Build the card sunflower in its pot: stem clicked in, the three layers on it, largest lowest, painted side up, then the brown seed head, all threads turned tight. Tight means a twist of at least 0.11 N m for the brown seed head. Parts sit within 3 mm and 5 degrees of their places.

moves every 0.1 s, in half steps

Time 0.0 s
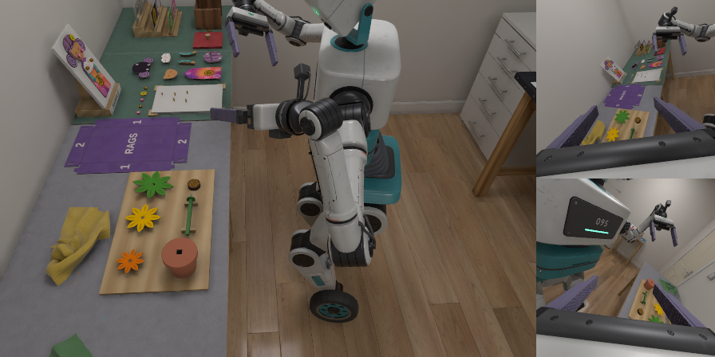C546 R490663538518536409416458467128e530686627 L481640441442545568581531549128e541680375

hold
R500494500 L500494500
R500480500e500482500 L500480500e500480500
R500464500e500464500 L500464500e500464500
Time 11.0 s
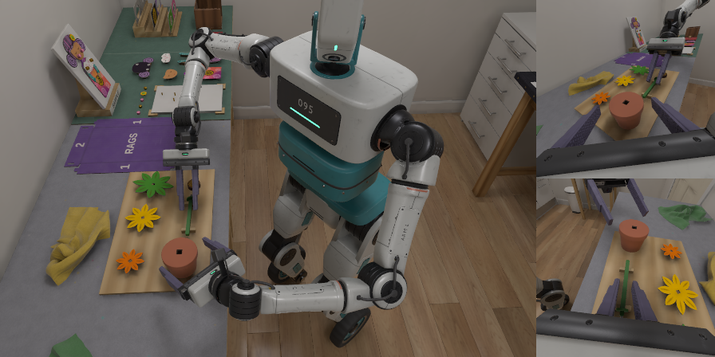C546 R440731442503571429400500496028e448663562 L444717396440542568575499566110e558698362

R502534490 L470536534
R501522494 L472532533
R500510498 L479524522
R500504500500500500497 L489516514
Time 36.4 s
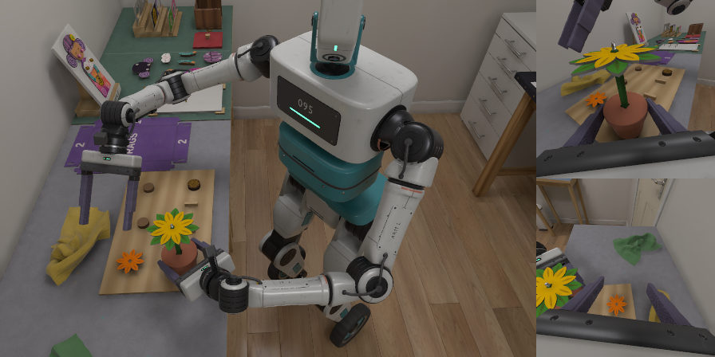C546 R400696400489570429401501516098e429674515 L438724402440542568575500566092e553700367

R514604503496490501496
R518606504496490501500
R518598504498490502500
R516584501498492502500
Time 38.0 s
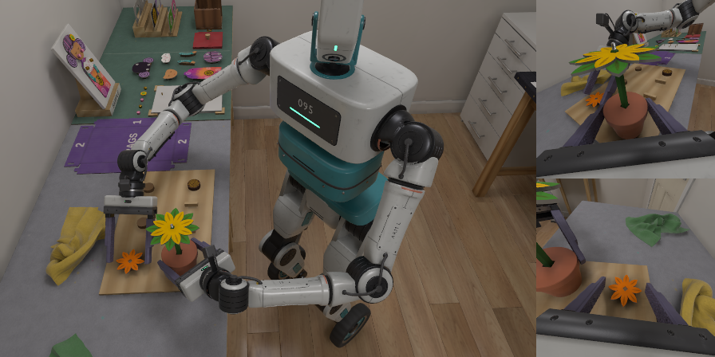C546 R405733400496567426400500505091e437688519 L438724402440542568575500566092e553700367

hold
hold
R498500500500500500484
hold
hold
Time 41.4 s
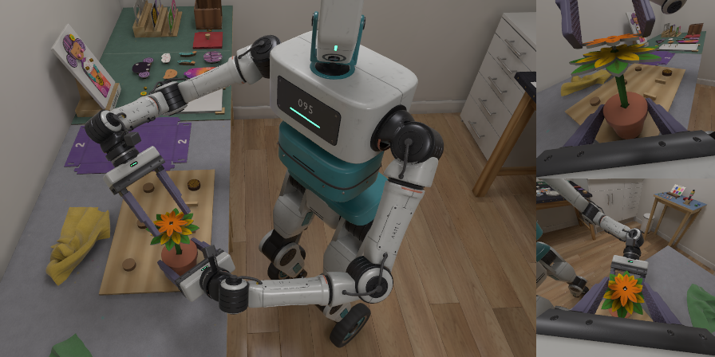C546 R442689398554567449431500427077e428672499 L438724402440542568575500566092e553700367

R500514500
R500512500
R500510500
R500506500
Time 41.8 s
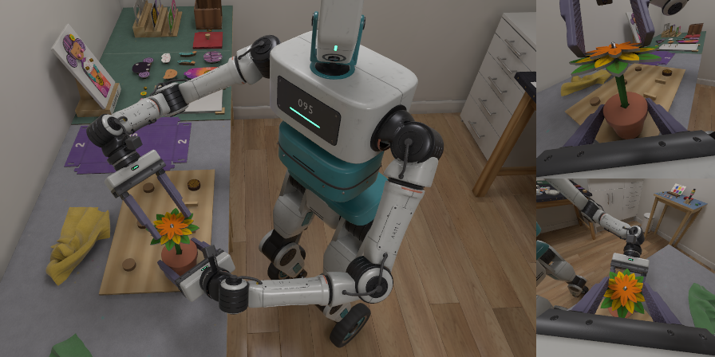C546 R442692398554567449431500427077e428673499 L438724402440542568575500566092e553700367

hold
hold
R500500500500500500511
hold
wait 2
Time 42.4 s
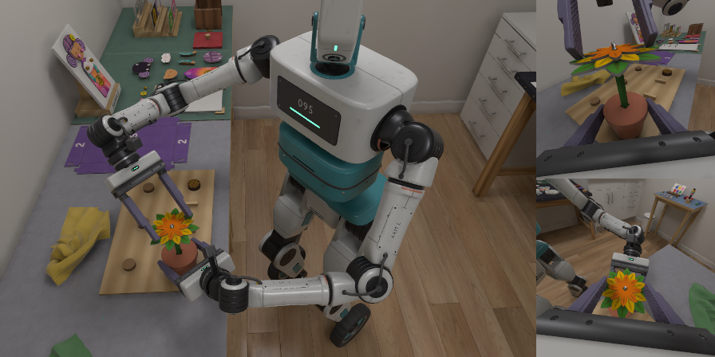C546 R442692398554567449431500428088e428673499 L438724402440542568575500566092e553700367

hold
hold
R500496500500500502500
R500474508501498504500
R499454522503494507500
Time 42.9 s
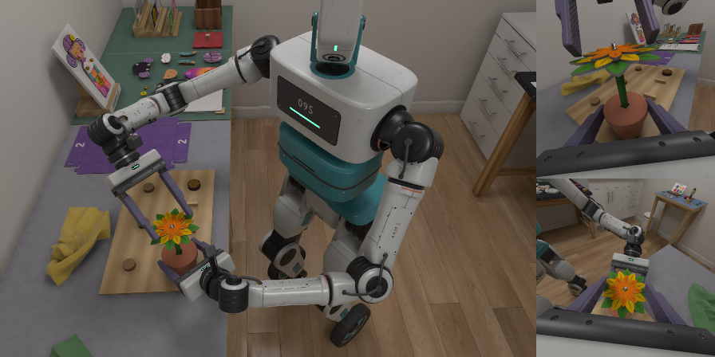C546 R442690399553568449431500427088e428672499 L438724402440542568575500566092e553700367

R499460553505488513500
R498480584508482520494
R497506598511478525500
R497526598511476525490
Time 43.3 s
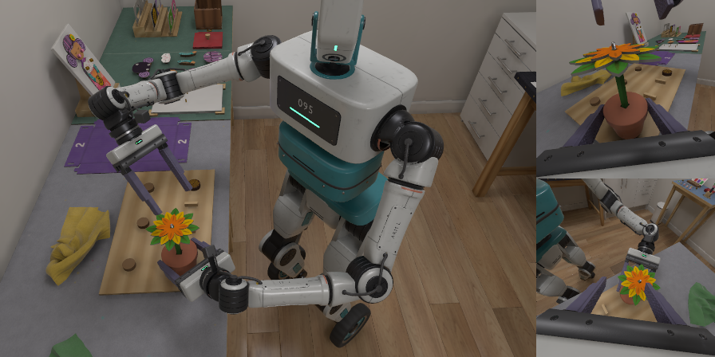C546 R441685415548578459441494419088e425666507 L438724402440542568575500566092e553700367

R499544592511476525500
R498558585513476525489
R499566582513476525500
R499568580513478525496
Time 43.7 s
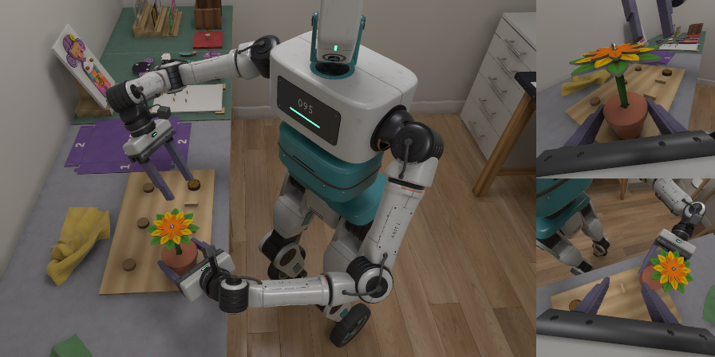C546 R441697434538589474458491410073e426666520 L438724402440542568575500566092e553700367

R499568582511478525500
R499566580511476525495
R500566578513476525500
R498566577513478525496
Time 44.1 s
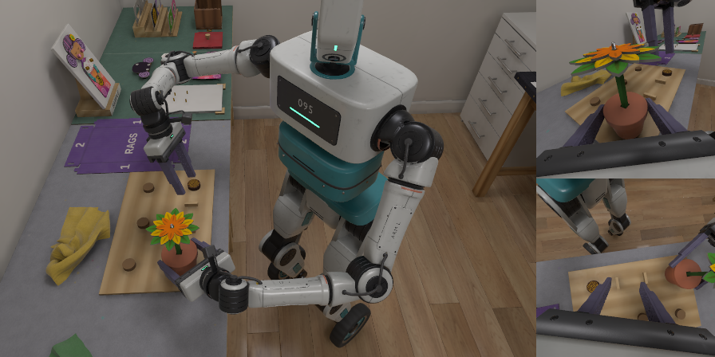C546 R441710449525596485473492404064e430666532 L438724402440542568575500566092e553700367

R498564577511478525500
R496562575511478523500
R498554567510482521500
R498544555508486518496
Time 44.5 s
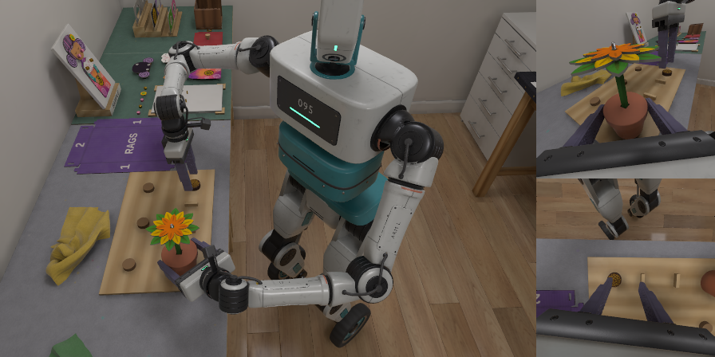C546 R440724466508600496491497400060e435664544 L438724402440542568575500566092e553700367

R498530536506490511500
R500518520503494507500
R498508510501496504500
hold
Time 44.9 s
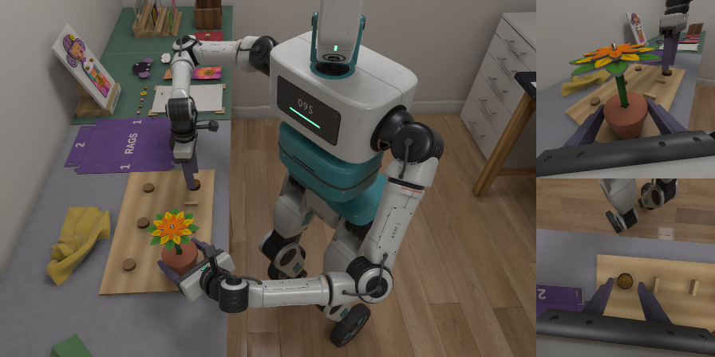C546 R440730473500600499498499400056e437662548 L438724402440542568575500566092e553700367

hold
hold
hold
R500518500
R500536500
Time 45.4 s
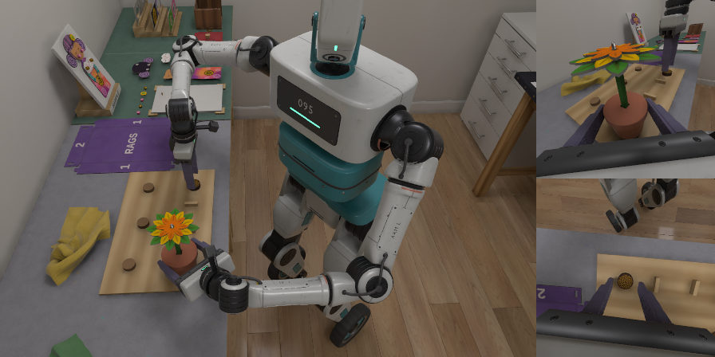C546 R439731473500600500498500400056e437663548 L438724402440542568575500566092e553700367

R502536500
R500524500
R500512500
hold
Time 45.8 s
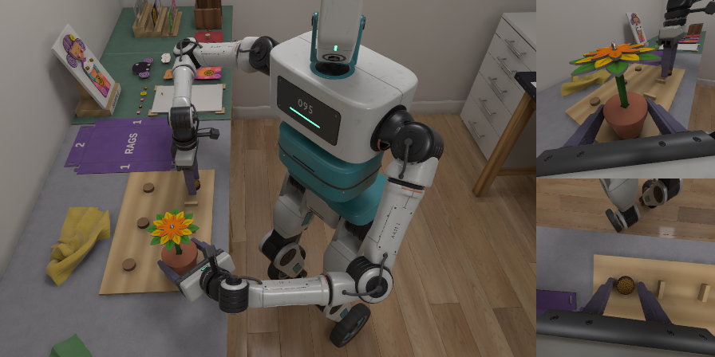C546 R440737473500600500498500400056e437664548 L438724402440542568575500566092e553700367

R500500500
R500500500500500500479
hold
hold
hold
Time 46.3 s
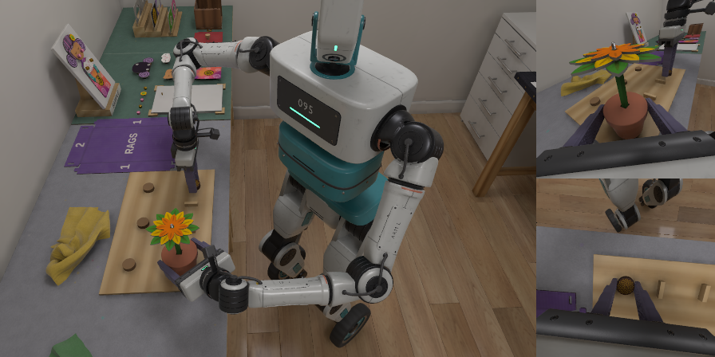C546 R440737473500600500498500400039e437665548 L438724402440542568575500566092e553700367

hold
hold
R499472494500498500496
R499444484500494500500
R500434461502482500500
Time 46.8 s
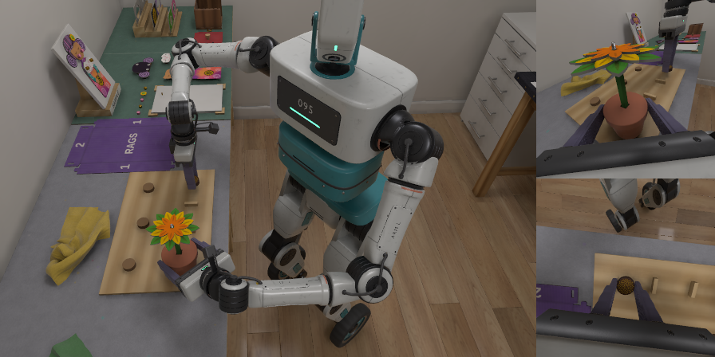C546 R440729470500600500502500400039e436664547 L438724402440542568575500566092e553700367

R499436436502472500500
R500436422500468500500
R501436420500466500500e462494410
R500436422500466500500e461462414
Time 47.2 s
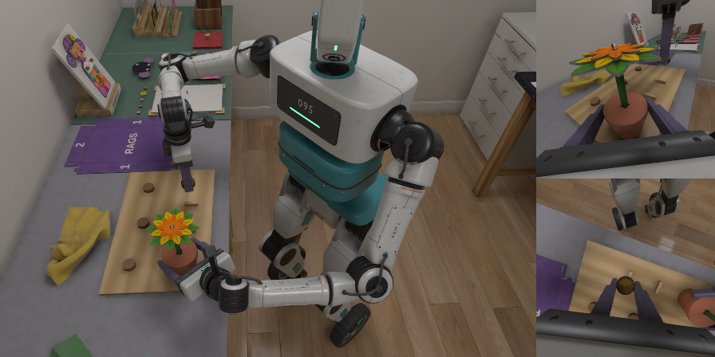C546 R440715454500600500526500404039e429666528 L438724402440542568575500566092e553700367

R500438422500466500500e465440417
R500438422498466500500e474434421
R500436422498468500500e481426424
R500436422498468500500e489424426
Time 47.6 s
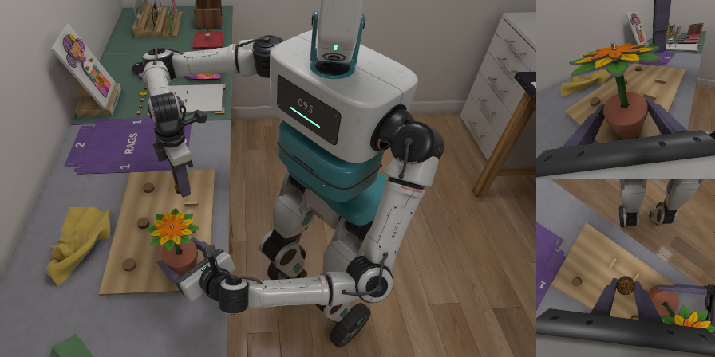C546 R440701437500600500550500413039e423652510 L438724402440542568575500566092e553700368

R500438422500466500500e496434423
R501440420500466500500e504438423 Le500506500
R499444420498468500500e512448425
R500458414498468500500e516456424 Le500498498
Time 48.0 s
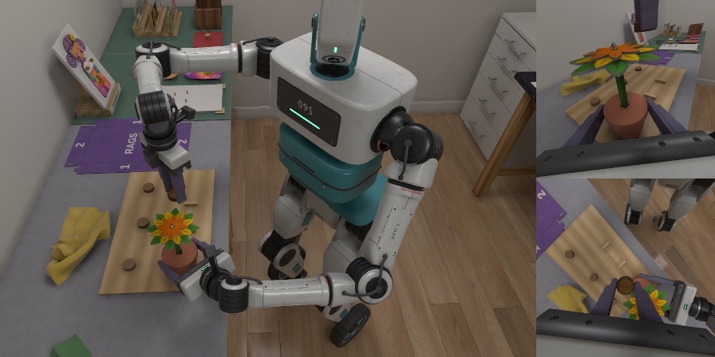C546 R440690421500600501568500427039e423638493 L438724402440542568575500566092e553701367

R500480412498466500500e523462421
R500498414498470502500
R499510426498474502500
R499514449498482502500
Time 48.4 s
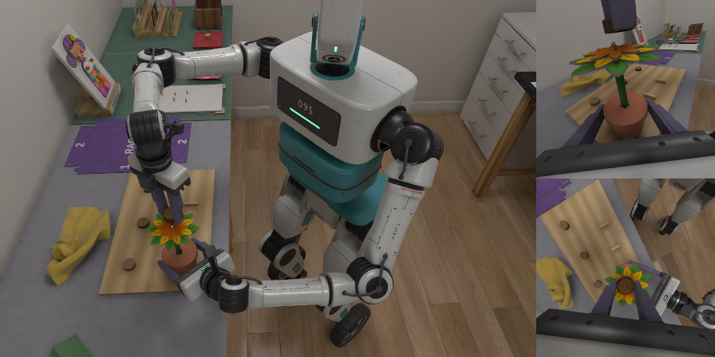C546 R441688402500600501584500446039e429633476 L438724402440542568575500566092e553700367

R500512469498490502500
R501506488
hold
R500502500500500500500
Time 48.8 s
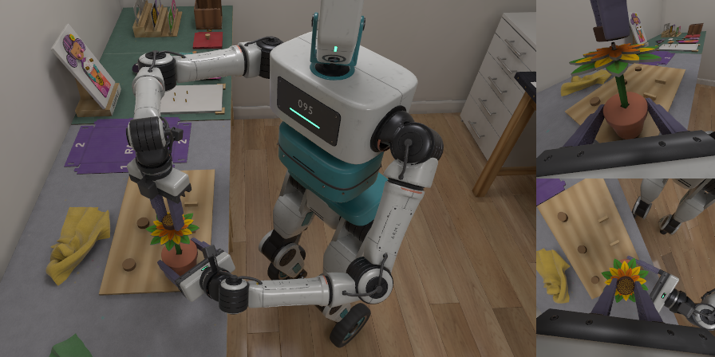C546 R441689400500600500585500448039e430634473 L438724402440542568575500566092e553700367

hold
hold
R498504502
R498510502
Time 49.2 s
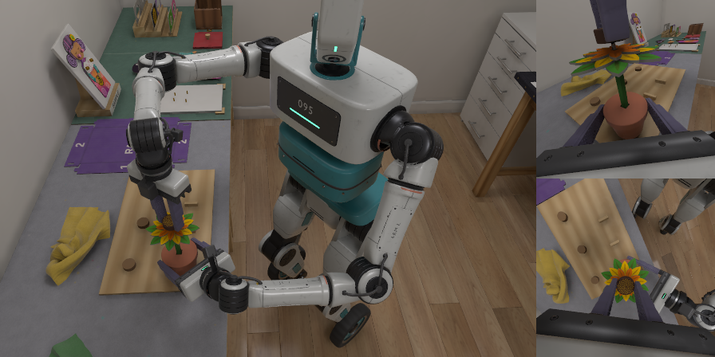C546 R440690400500600500586500448039e430634473 L438724402440542568575500566092e553700367

R500514500
R500512500
R500506500
R500504500
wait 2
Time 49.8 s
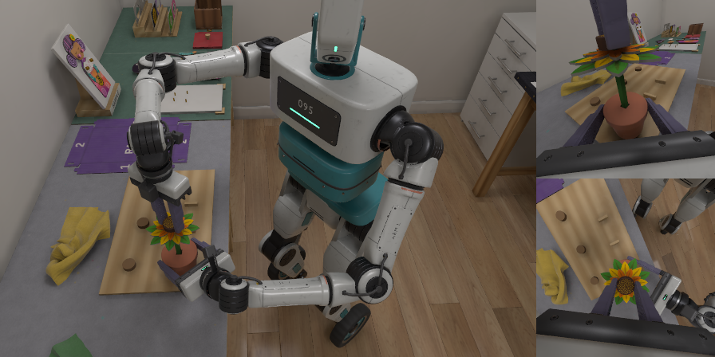C546 R440692400500600500585500448039e430635473 L438724402440542568575500566092e553700367

R500504500500544500500
R500504500500588500500
R500504500500606500500
R500504500500608500500
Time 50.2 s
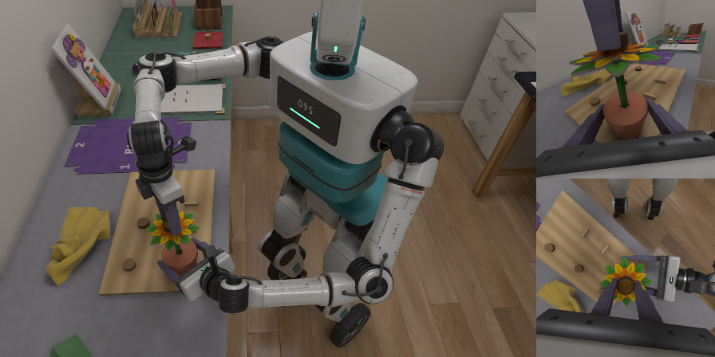C546 R440692400500600500557500418039e430635473 L438724402440542568575500566092e553700367

R500504500500606500500
R500504500500606500500
R500504500500608500500
R500504500500608500500
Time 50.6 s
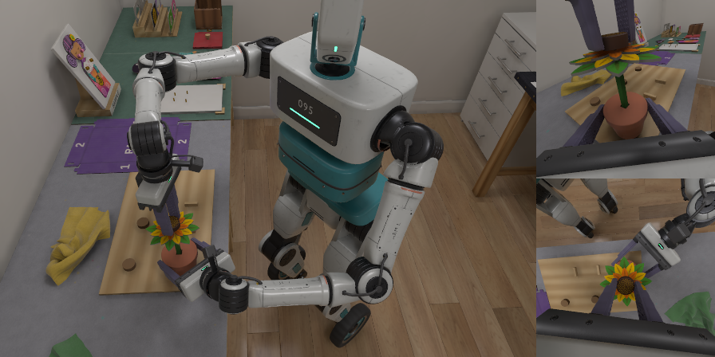C546 R440692400500600500471500404039e430634473 L438724402440542568575500566092e553700367

R500504500500606500500
R500504500500606500500
R500504500500608500500
R500504500500608500500
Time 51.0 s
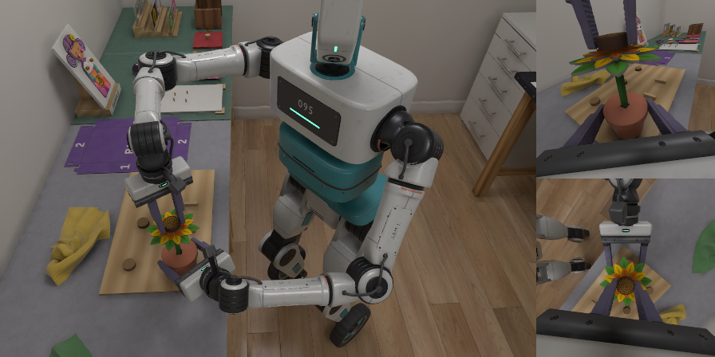C546 R440692400500600500416500445039e430634473 L438724402440542568575500566092e553700367

R500504500500608500500
R500504500500606500500
R500502500500606500500
R500502500500608500500e500490502
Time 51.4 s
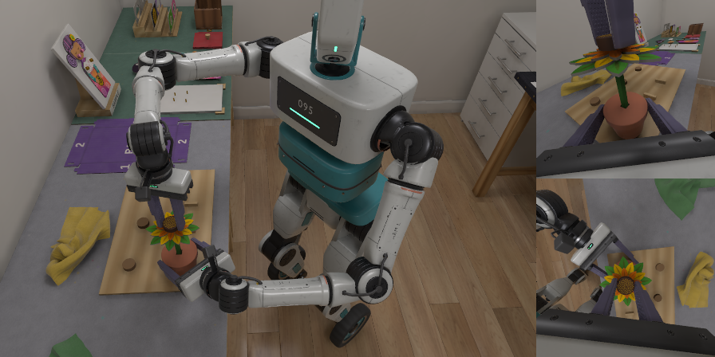C546 R440692400500600500402500522039e430633473 L438724402440542568575500566092e553700367

R500502500500608500500
R500502500500606500500
R500502500500606500500
R500502500500606500500
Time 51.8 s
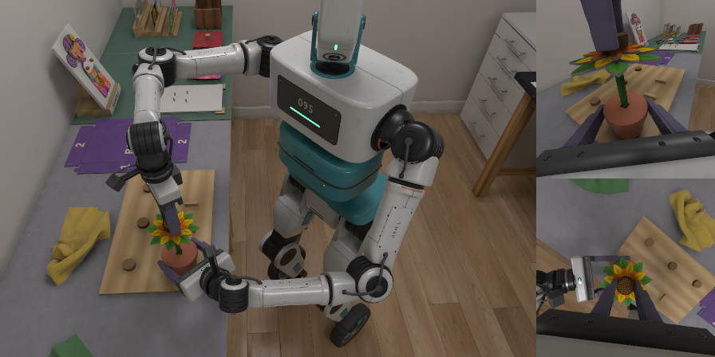C546 R440692400500600500457500590039e430631474 L438724402440542568575500566092e553700367

R500502500500606500500
R500502500500606500500
R500502500500606500500
R500502500500606500500
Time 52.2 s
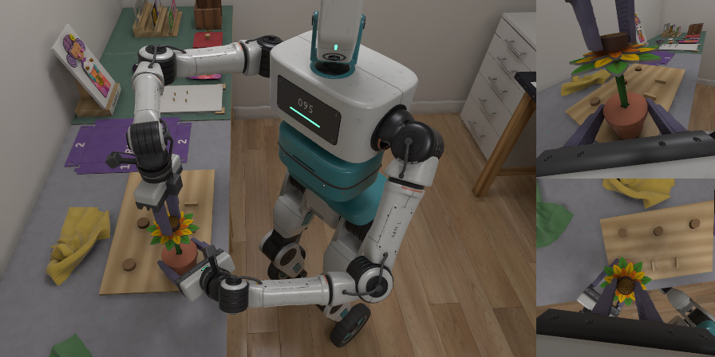C546 R440692400500600500535500594039e431630474 L438724402440542568575500566092e553700367

R500502500500604500500e502488500
R500502500500598500510
R500502500500562500508
hold
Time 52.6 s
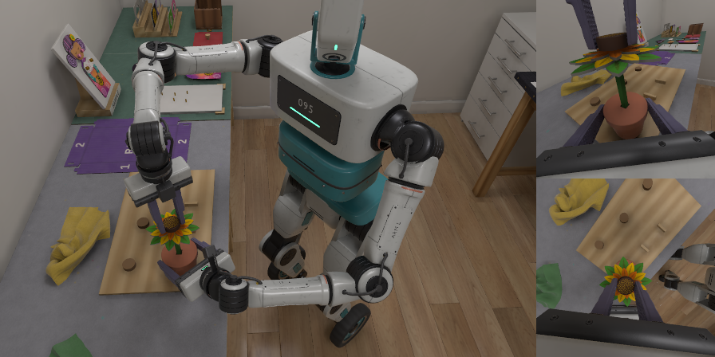C546 R440692400500600500585500552039e431628474 L438724402440542568575500566092e553700367

hold
R500502498500500500500
hold
hold
